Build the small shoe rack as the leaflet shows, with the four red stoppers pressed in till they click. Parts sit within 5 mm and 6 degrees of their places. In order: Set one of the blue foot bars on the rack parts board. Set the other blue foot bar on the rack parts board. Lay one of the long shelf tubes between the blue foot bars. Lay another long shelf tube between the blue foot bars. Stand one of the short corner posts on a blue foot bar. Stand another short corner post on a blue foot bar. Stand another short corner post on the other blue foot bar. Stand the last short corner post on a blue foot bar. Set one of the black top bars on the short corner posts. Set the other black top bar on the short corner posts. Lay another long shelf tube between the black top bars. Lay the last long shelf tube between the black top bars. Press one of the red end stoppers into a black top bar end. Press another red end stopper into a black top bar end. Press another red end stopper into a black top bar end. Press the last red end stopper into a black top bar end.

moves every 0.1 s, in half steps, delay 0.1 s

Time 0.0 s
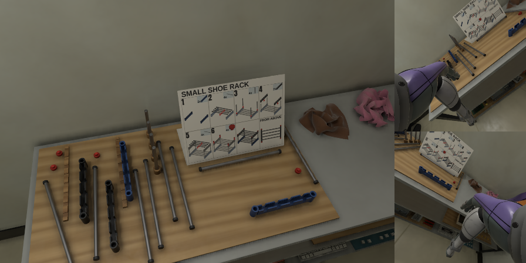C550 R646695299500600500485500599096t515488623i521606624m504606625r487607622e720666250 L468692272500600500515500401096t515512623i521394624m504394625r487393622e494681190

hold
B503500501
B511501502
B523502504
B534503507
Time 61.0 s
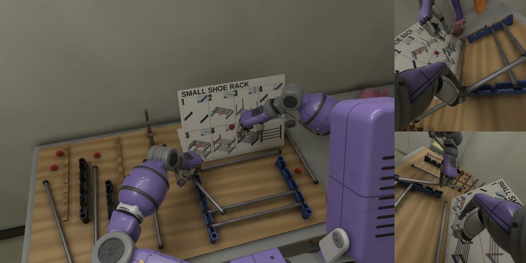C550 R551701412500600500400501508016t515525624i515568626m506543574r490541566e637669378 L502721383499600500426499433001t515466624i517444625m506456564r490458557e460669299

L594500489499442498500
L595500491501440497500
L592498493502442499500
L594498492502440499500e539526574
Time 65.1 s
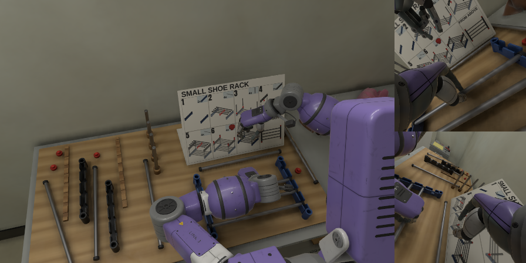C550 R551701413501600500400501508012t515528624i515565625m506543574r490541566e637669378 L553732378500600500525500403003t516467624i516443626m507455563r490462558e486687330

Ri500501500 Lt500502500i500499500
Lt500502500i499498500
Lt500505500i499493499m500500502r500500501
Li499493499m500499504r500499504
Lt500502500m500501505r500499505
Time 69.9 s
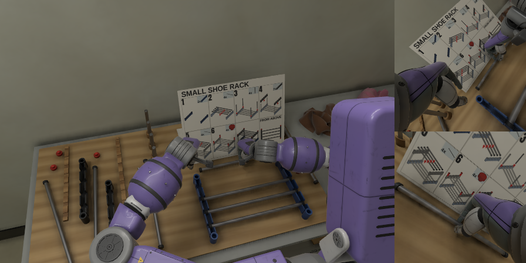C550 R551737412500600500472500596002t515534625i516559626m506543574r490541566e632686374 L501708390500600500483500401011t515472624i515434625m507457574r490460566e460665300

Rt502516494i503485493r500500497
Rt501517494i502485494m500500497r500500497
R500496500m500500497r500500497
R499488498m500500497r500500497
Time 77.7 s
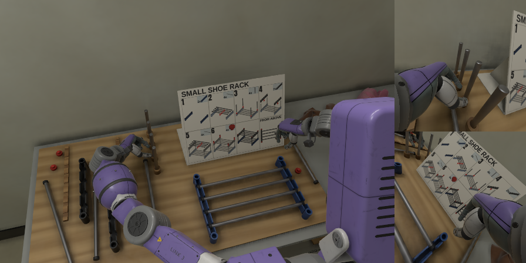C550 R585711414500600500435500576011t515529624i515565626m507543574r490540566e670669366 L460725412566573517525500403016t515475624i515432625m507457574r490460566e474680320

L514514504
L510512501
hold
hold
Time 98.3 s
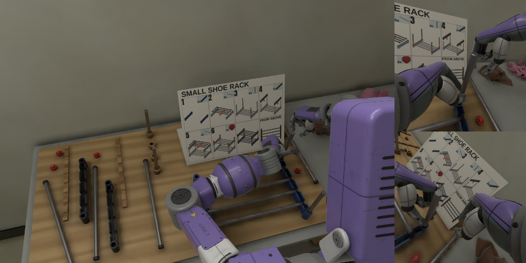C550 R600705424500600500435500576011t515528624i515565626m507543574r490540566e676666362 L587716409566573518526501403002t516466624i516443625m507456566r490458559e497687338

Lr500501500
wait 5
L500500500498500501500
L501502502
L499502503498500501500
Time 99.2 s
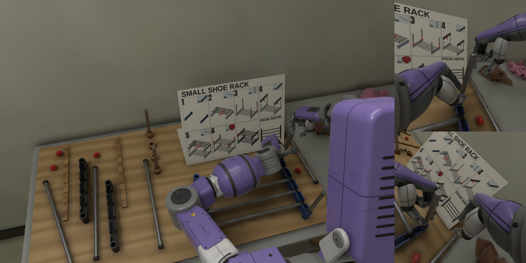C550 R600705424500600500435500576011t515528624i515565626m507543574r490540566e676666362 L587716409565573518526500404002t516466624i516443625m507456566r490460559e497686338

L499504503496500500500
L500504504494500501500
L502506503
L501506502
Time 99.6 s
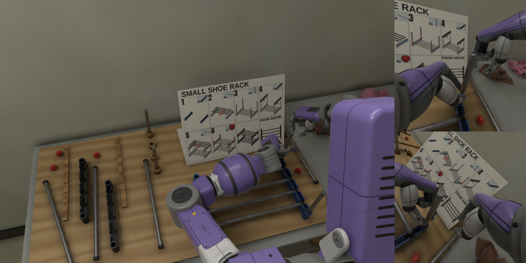C550 R600705424500600500435500576011t515528624i515565626m507543574r490540566e676666362 L587716410565574516526498404002t516466624i516443625m507456566r490460559e497686338

L500508500
L500508500
L500508500
L500506500
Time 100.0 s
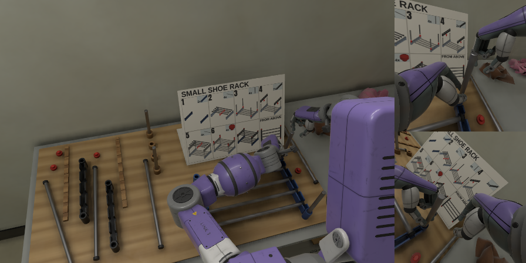C550 R600705424500600500435500576011t515528624i515565626m507543574r490540566e676666362 L587718410565575515526497404002t516466624i516443625m507456566r490460559e498686338

L498508501
L498510501
L500512500
L500510500
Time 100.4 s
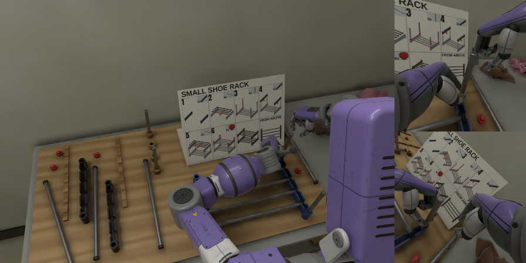C550 R600705424500600500435500576011t515529624i515565626m507543574r490540566e676666362 L587720410565574515526497404002t516466624i516443625m507456566r490460559e498687338

L500512500
L500512500
L500512500
L500508500
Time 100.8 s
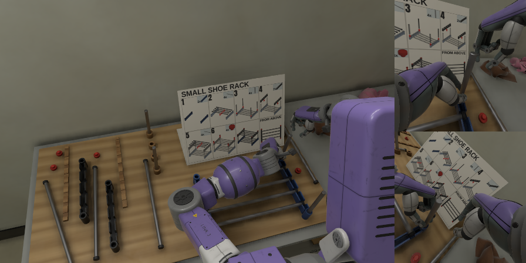C550 R600705424500600500435500576011t515528624i515565626m507543574r490540566e676666362 L587722410565575515526497404002t516466624i516443625m507456566r490460559e498689337

L500506500
L500506500
L500500500
hold
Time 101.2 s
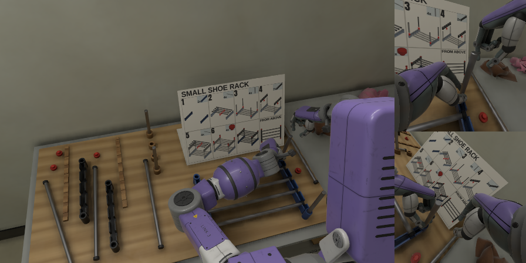C550 R600704424500600500435500576011t515529624i515565626m507543574r490540566e676666362 L587723410565574516526497403002t516466624i516443625m507456566r490460559e498690337

hold
L500500500
hold
hold
Lt500496499i500504499r500501500
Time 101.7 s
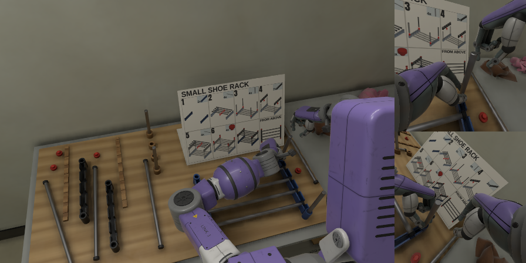C550 R600705424500600500435500576011t515529624i515565626m507543574r490540566e676666362 L587723410565574515526497404002t516466624i516443625m507456566r490460559e498689337

Lt500499500i500501500r500501500
Lt500501500i500499500r500499500
Lt500502500i500499500r500499500
Lt500502500i500498500
Lt500502500i500497500
Lt500506500i499492500m500500502r500500502
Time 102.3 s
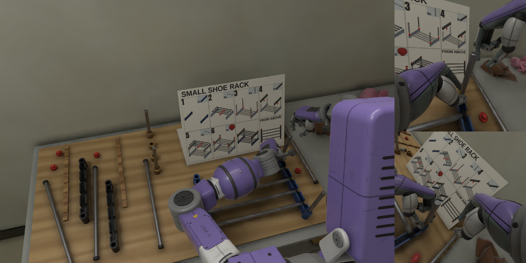C550 R600705424500600500435500576011t515529624i515565626m507543574r490540566e676666362 L587723410565575515526497404006t516469624i516441626m507456566r490460559e498689337

Li499492500m500502504r500500504
Lt499504500m500501504r500500505
Lm500501504r500500504
hold
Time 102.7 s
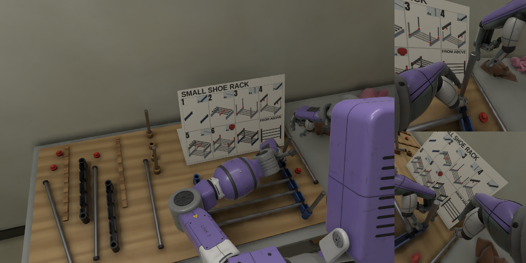C550 R600705424500600500435500576011t515529624i515565626m507543574r490540566e676666362 L587723410565574515526497404014t516474624i515433626m507457570r490460564e498689337

Lm500500502
L497498499m500499502r500500501
L495492498
L485484497
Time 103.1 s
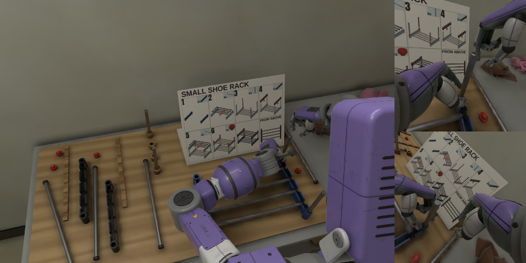C550 R600705424500600500435500576011t515529624i515565626m507543574r490540566e676666362 L586723410565574515526497404015t515475624i515432626m507457573r490460566e498689337

L468472495
L448462492
L423456490e437464473
L402456488e425456459
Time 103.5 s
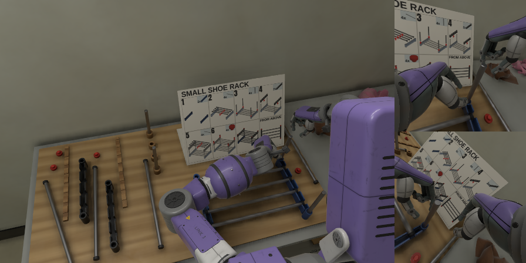C550 R600705424500600500435500576011t515528624i515565626m507543574r490540566e676666362 L578716409565574516526497404015t515475624i515432626m507456574r490460566e493686335

L388456487e420454446
L379456487e421452436
L374458487e428454432
L378456490e436454430
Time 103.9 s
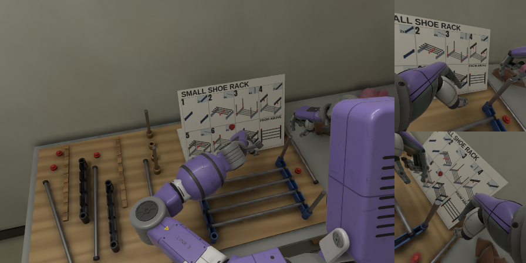C550 R600705424500600500435500576011t515528624i515565626m507543574r490540566e676666362 L554707406565574516526497404015t515475624i515432626m507456574r490460566e476677324

L379456487e445456430
L379458487500502500500e455462431
L377458488e463468434
L377458488502500499500e471472439
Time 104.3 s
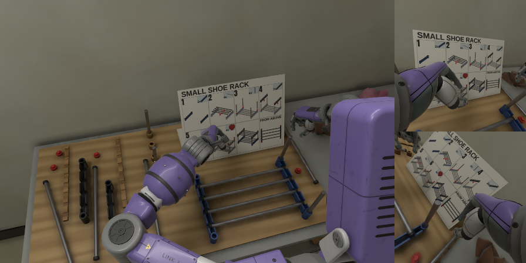C550 R600704424500600500435500576011t515529624i515565626m507543574r490540566e676666362 L528698403565574516526498403015t515475624i515432626m507456574r490460566e464668309

L377458488
L375458489
L379466487
L374474487
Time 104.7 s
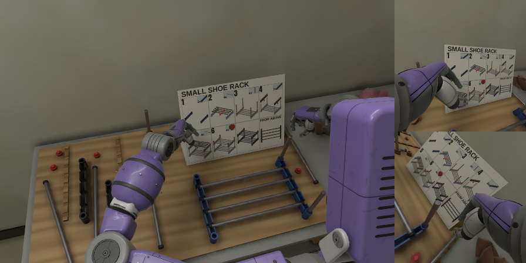C550 R600705424500600500435500576011t515528624i515565626m507543574r490540566e676666362 L502689401565574517526498404015t515475624i515432626m507456574r490460566e459663298

L372486488
L374496487
L379504487502500499500e499498503
L387516490e502498508
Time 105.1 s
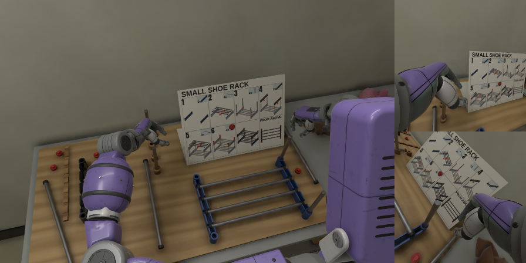C550 R600705424500600500435500576011t515529624i515565626m507543574r490540566e676666362 L475686398566574516526498403015t515475624i515432626m507456574r490460566e458663293

L413542491e505512513
L442572494e507528512
L471602498e508540510
L493616499501500502500e507542505
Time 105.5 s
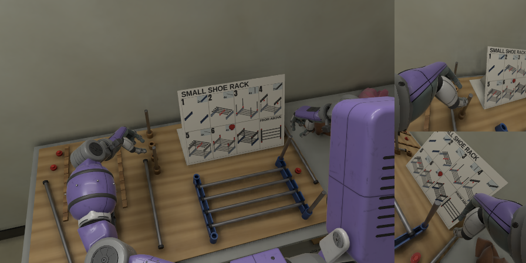C550 R600705424500600500435500576011t515529624i515565626m507543574r490540566e676666362 L458697396566573517526499403015t515475624i515432626m507456574r490460566e459666296

L505610502e509540504
L510590501e508534507
L511560503
L511530503
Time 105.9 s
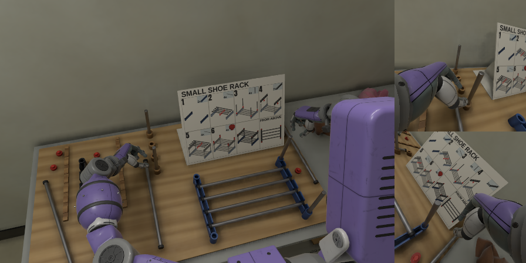C550 R600705424500600500435500576011t515529624i515565626m507543574r490540566e676666362 L459717396566573517526499403015t515475624i515432626m507456574r490460566e461674297

L505510502
hold
hold
L504506500
L512512500
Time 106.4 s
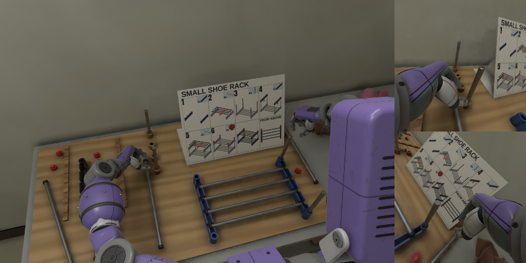C550 R600705424500600500435500576011t515528624i515565626m507543574r490540566e676666362 L460721397566573517526500403015t515475624i515432626m507456574r490460566e461676297

L520522503502500499500
L523526505
L523526505
L521524504
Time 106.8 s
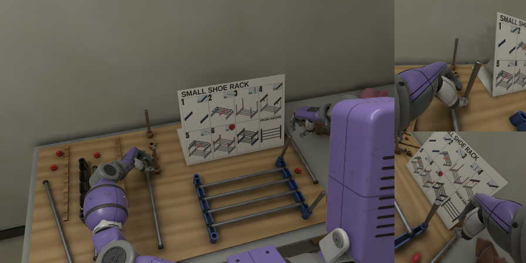C550 R600705424500600500435500576011t515529624i515565626m507543574r490540566e676666362 L464725397566573518526500403015t515475624i515432626m507456574r490460566e462678297

L514516504
L508510502
L505504502
L503502501
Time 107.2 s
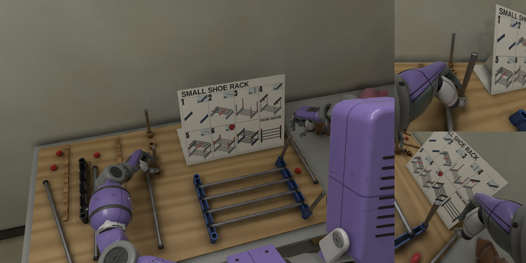C550 R600705424500600500435500576011t515529624i515565626m507543574r490540566e676666362 L467728398566573518526500403015t515475624i515432626m507456574r490460566e462680297

hold
hold
Lt500494500i500506500
hold
Lt500495500i500506500
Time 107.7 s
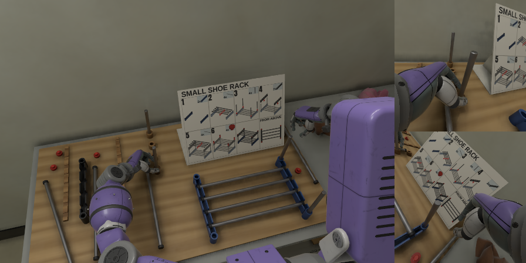C550 R600705424500600500435500576011t515529624i515565626m507543574r490540566e676666362 L467729398566573518526500403011t515472625i515435626m507456574r490460566e463680297

Lt500495500i501506500
Lt500496500i501506500
Lt500495500i501506500
Lt500499499i500503499
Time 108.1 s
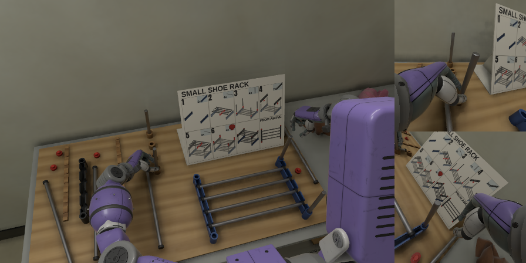C550 R600705424500600500435500576011t515529624i515565626m507543574r490540566e676666362 L467729398566573518526500403003t515467625i516441626m507456574r490460566e463680297

Lt500495498i501507497m500500499r500500498
L500498500t501494498m500500497r500500497
L500494500t501493498i501506498r500500497
L500484500m500500497r500500497
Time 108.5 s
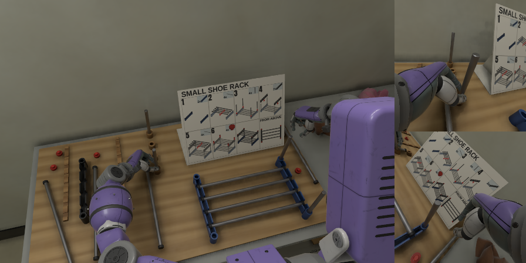C550 R600705424500600500435500576011t515528624i515565626m507543574r490540566e676666362 L467729398566573518526500403002t515467624i516443625m507456572r490460564e462680297

L500476500m500500497r500500497
L501466497m500500497
L504458495m500500497r500499498
L512452484498506501500
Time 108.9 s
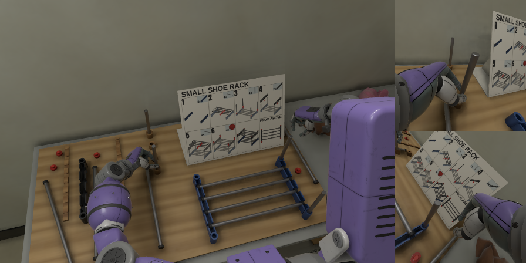C550 R600705424500600500435500576011t515529624i515565626m507543574r490540566e676666362 L467723398566573518526500403002t515466624i516442625m507456568r490460560e462678296

L530458467499514503500
L548466446500522504500
L563480424498528505500e484470442
L574488411498532505500
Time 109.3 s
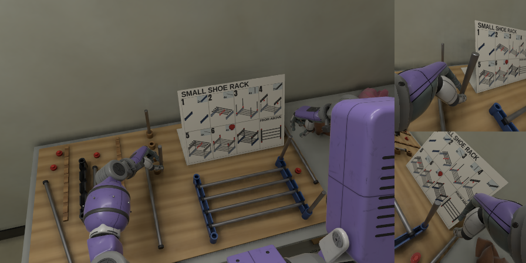C550 R600705424500600500435500576011t515529624i515565626m507543574r490540566e676666362 L475715389565575510515500401002t515466624i516442625m507456567r490459560e459673289

L578492406499536503500
L583494402498538501500
L583494402498538501500
L580492405499536498500
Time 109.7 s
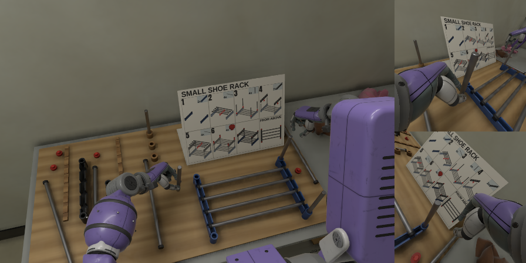C550 R600705424500600500435500576011t515528624i515565626m507543574r490540566e676666362 L491713369563577493490500401002t515466624i516442625m507456567r490459560e457667276

L582492404498536497500
L580494405497536495500
L578498406496536493500
L570502416496532493500
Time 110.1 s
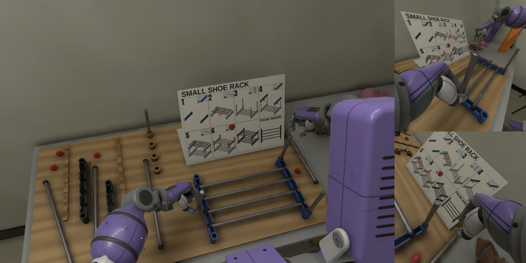C550 R600705424500600500435500576011t515529624i515565626m507543574r490540566e676666362 L508712348561576477465499406002t515466624i516442625m507456567r490459560e457662267

L558512431496526493500
L537518455499516494500
L518518479500508496500
L507512492499504498500
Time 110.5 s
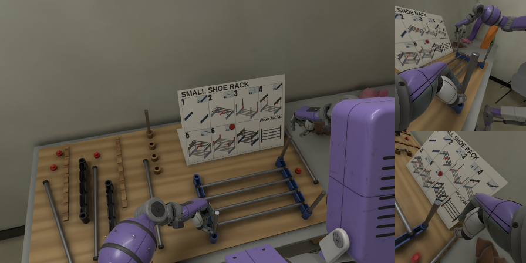C550 R600705424500600500435500576011t515529624i515565626m507543574r490540566e676666362 L519714335559573466451500413002t515466624i516442625m507456567r490459560e457660263

L502506499
hold
hold
L500500500r500501500
hold
hold
Lr500501500
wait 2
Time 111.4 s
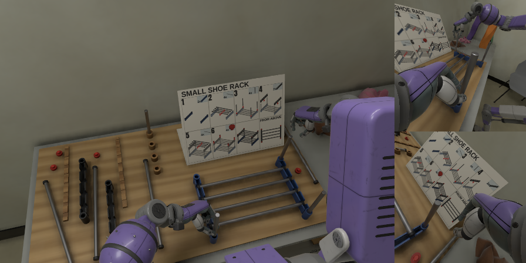C550 R600705424500600500435500576011t515529624i515565626m507543574r490540566e676666362 L519715334559573465450500413002t515466624i516442625m507456567r490460560e457660263

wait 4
L500502500
L501504502498500501500
L503504501
L503504501499500503500
L503504501499500503500
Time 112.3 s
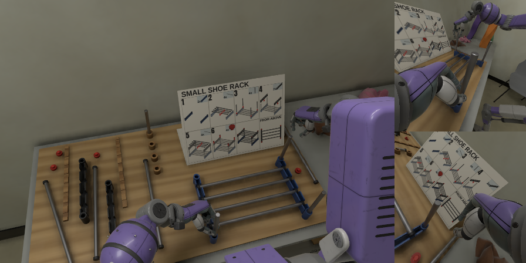C550 R600705424500600500435500576011t515529624i515565626m507543574r490540566e676666362 L519716334559573465450499413002t515466624i516442625m507456567r490460560e457661264

L501506502
L500506500498500501500
L500508500
L500506500
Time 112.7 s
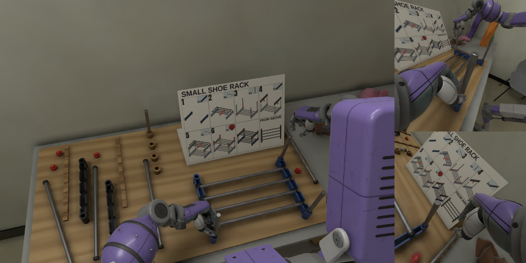C550 R600705424500600500435500576011t515529624i515565626m507543574r490540566e676666362 L520717335558573464450497414002t515466624i516442625m507456567r490460560e457661264

L500506500
L500506500
L500508500
L500508500
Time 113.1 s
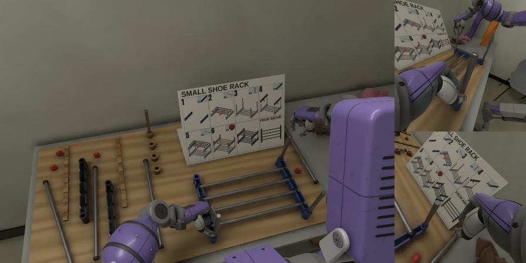C550 R600705424500600500435500576011t515529624i515565626m507543574r490540566e676666362 L520719335558573464450497414002t515466624i516442625m507456567r490460560e457662265

L500510500
L500512500
L500512500
L500510500
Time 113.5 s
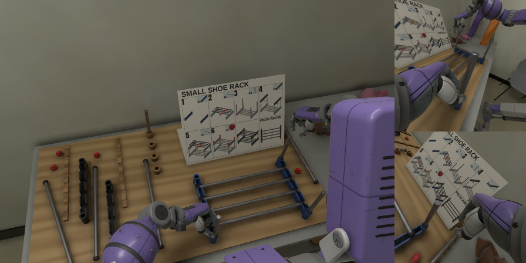C550 R600705424500600500435500576011t515529624i515565626m507543574r490540566e676666362 L520721335558573464450497414002t515466624i516442625m507456567r490460560e457663265

L500510500
L500510500
L500510500
L500508500
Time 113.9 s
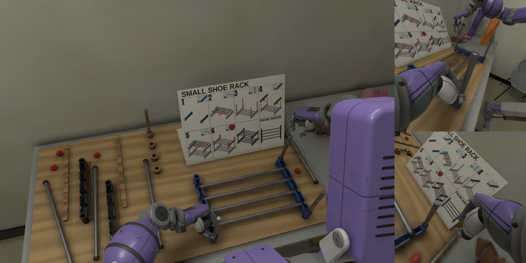C550 R600705424500600500435500576011t515529624i515565626m507543574r490540566e676666362 L520723335558573464450497414002t515466624i516442625m507456567r490460560e457664266

L500500500
hold
hold
hold
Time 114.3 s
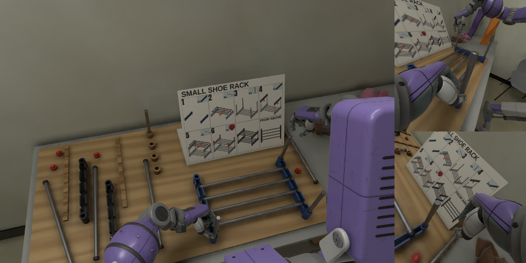C550 R600705424500600500435500576011t515529624i515565626m507543574r490540566e676666362 L520723335558573464450497414002t516466624i516442625m507456567r490460560e457664266

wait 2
Lr500501500
Lt500497499i500503499
Lt500501500i500499500r500499500
Lr500499500
Lt500501500i500498500
Lt500502500i500498500
Lt500503500i499497500
Lt500507500i499492500m500500502r500500503
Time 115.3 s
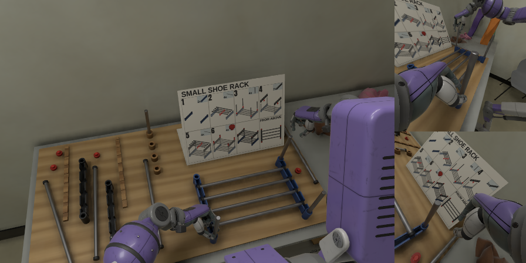C550 R600705424500600500435500576011t515529624i515565626m507543574r490540566e676666362 L520723335558573464450497414006t516469624i516440625m507456567r490460560e457664266

Lt500505500m500500505r500500504
Lm499500505r500500505
Li500498500m499501504
Lm500500502
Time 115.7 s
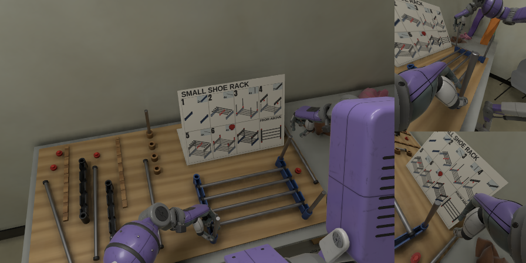C550 R600705424500600500435500576011t515529624i515565626m507543574r490540566e676666362 L520723335558573464450497414015t515474624i515432626m506456572r490460564e457664266

Lm500500502r500500501
L497496502
L493490504
L483482511501498502500
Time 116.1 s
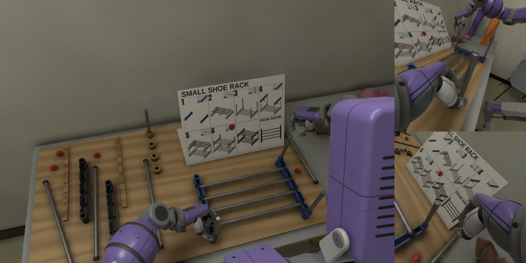C550 R600705424500600500435500576011t515529624i515565626m507543574r490540566e676666362 L519723335558573464450497414015t515474624i515432626m506457574r490460566e457664266

L471474523502496503500
L458472544501486506500
L448478563500476512500
L440488581503466517500
